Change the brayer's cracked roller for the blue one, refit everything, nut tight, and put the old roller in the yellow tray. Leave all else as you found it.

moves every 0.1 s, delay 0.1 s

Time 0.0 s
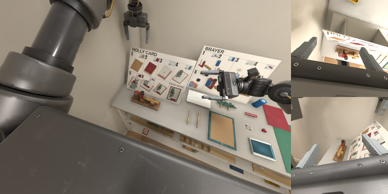C557 R565589323401507512509469595110e647584248 L488579399500600500595500468110e472510336 E519557

hold
E490498
E465493
E431487
E400480
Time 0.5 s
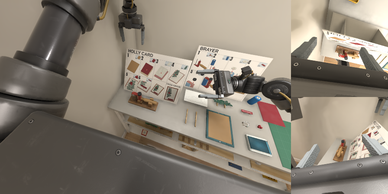C556 R554589330400507500498469595110e645585264 L469580396500600500598500479110e461511332 E512555

E381477
E382477
E402481
E436487
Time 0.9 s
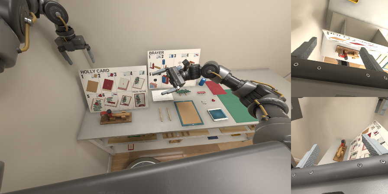C550 R503591342411507454454469584110e613586326 L397581362500600500596500527110e419512301 E485550

hold
hold
hold
hold
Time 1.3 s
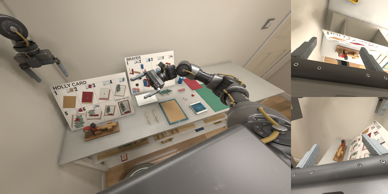C549 R490592342417507444445469578110e601587338 L382582349500600500593500537110e411513291 E478549

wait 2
L512508491497495497500
L525517482495491493500
L535524475493487490500
L538525473492486489500
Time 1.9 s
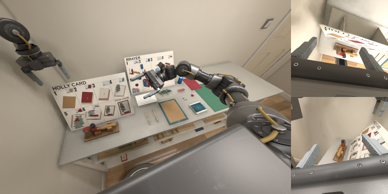C549 R490592342417507444445470578110e602587338 L389586345506600496589496545110e417512292 E478549

L539527469490486489500
L538527467490487489500
L537527464490488489500e516500503
L536526462490489489500e512500502
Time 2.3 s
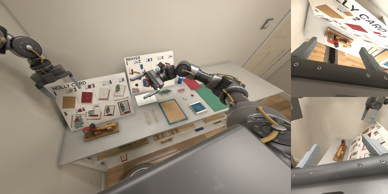C549 R490592342417507444445470578110e601587338 L404597332523596486578490562110e425512293 E478549

L535527459489490490500e508499501
L533527457489491490500e507503503
L530526455489493491500e508507505
L527526455489495491500e508513507
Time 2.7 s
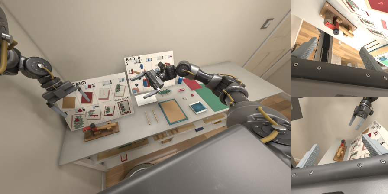C549 R490592342417507444445469578110e601587338 L418608316539589477567490574110e429513295 E478549

L525526453489497492500e508516508
L522526452490498493500e507519509
L519526452491500494500e507521510
L516527451491501494500
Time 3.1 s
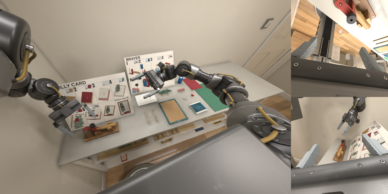C549 R490591342417507444445469578110e601587338 L428619297549580467563494578110e433519298 E478549

L514528450492502495500
L512529451493503495500
L510530451494504496500
L508531452494505497500e504535509
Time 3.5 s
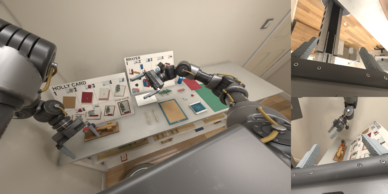C549 R490592342417507444445470578110e601587338 L434631277554572457565497576110e435533302 E478549

L506533452495506498500e502539507
R498500499500501499460 L504535454497506499500e502541506
R492503497500505494460 L502538455499506500500e502545504
R484507494499509489460 L501539458500506501500e502545504
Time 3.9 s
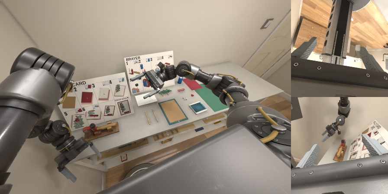C549 R489592341417508445446470578110e601587338 L436645258553568449570499571110e435549305 E478549

R480509492499511486460 L500541459500506501500e501547500
R479509492499512485460 L499543461502506502500e500547498
R479510493500513484467 L498546465503505502500
R479510493500513484500 L498547468505505503500
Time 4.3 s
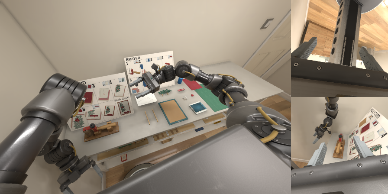C549 R481595339412524458454481587056e599587339 L436662241548570446576499565110e434569304 E478549

R480510493500513484500 L498550470506504503500
R480510493499513485500 L498551473507503504500
R480510493499513485500 L499553476508502505500e496546485
R480510492499512484500 L498554480509502505500e496545482
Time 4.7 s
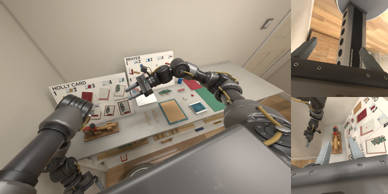C549 R473600336414543474467491594044e591584344 L436682230542576450579497561110e433589299 E478549

R481510492500512484500 L498555483510501505500
R481509492500513484500 L499556485511500506500e507548475
R481509492500513484500 L499557488512499506500e513548472
R482509492499512484500 L500557490512498506500e512546469
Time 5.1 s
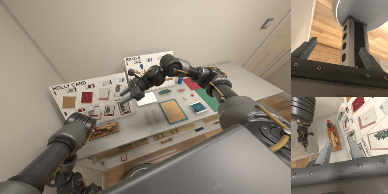C549 R465604333422561488483497598044e575577350 L435705223536585460580494560110e434608289 E478549

R482510492499512485500 L500558492513497506500e509542468
R484509493499511486500e452470508 L500557495514497506500e504538467
R490505495500507491500e468476504 L501557497514496506500e504536465
L502557499514495506500
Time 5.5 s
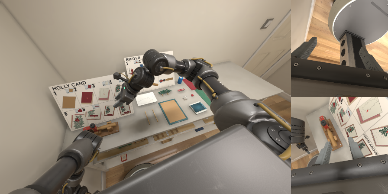C549 R459608330434576499498500600044e558567353 L435728220531593477578489562110e437624276 E478549

R501500500500501499500 L502557501514495506500
L503557503515494506500e503532457
R500500500 L502557504515493506500e504532451
L502557504515493505500e504530446
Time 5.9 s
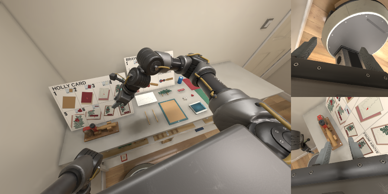C549 R458608330436577500500500600044e556566353 L436752220525597498574483565110e437638258 E478549

L501553504515494505500e504528440
L502546504513494505500e504525438
L501527503508496504500e503514458
L500510502e502505483
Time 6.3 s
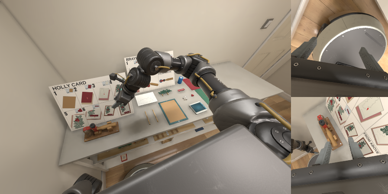C549 R458608330436577500500500600044e557566354 L438772222519597518569474567110e438647236 E478549

L499501501501500501500e501501498
hold
hold
B500500504
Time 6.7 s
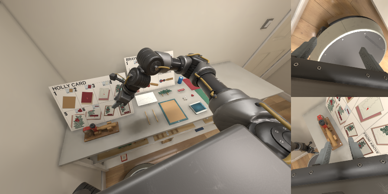C549 R458608330436577500500500600044e557567353 L437773222517597519569474567110e439647235 E478549

B500500517
B500500536
R498500499 B500500553
R497500499 B500500563
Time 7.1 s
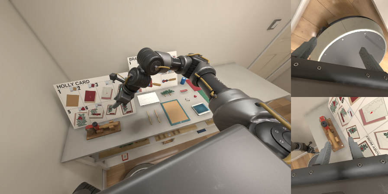C549 R458608330436576500500500600044e553567355 L437773222517597519569474567110e438647234 E478549

B500500566
L500500499500499500500 B500500563
B500500553
L500500500 B500500538
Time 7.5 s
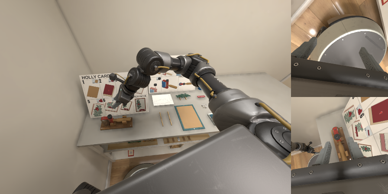C549 R458608330436577500500500600044e554566354 L438773222517597520569474568110e438647234 E478549

R501500500 B500500518
R502500500
L501499501500501500500
hold
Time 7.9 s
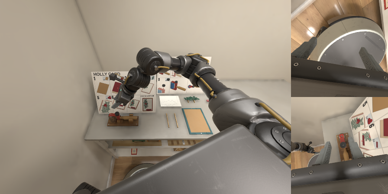C549 R458608330436577500500500600044e557566354 L437773222517597520569474568110e439647235 E478549

L500500500
R499500500
hold
hold
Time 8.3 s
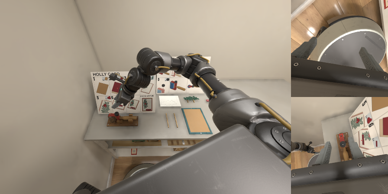C549 R458608330436577500500500600044e557567354 L438773222517597519569474567110e439647235 E478549

R499506500500500494500e489487501
R498513500500500488500e477475501
R495517500500500484500e469468500
R496518500500499483500e466469497
